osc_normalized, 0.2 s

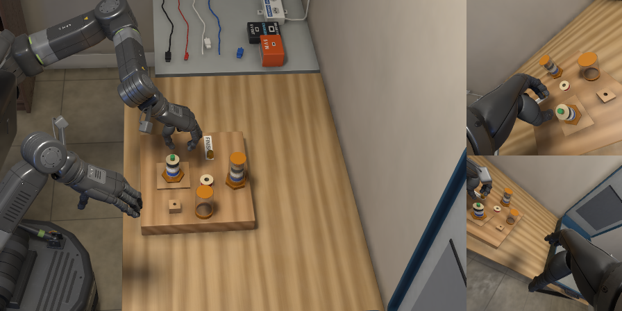R 460 -243 307, 0 0 -100, 99 17 0, 96, tips 15 -12 123, 21 106 124, 4 106 125, -13 107 122, -28 104 102. L 568 73 161, 0 1 -100, -98 -20 0, 31, tips 15 -23 124, 24 -69 125, 6 -70 126, -9 -39 65, -21 -39 59. Camera 747 -1055 1467, -2 65 -76, 99 10 5

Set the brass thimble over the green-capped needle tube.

[0.007, 0.002, -0.002, 0.000, 0.000, 0.000, -1.00, 0.000, 0.000, 0.000, 0.000, 0.000, 0.000, 0.000, 0.000, 0.000, 0.000, 0.000, 0.000, 0.000, 0.000, 0.000, 0.183, 0.167, -0.087, -0.007, -0.003, -0.145, 0.34, 0.000, 0.000, 0.000, 0.000, 0.000, 0.000, 0.000, 0.000, 0.000, 0.000, 0.000, 0.000, 0.000, 0.000, 0.000]
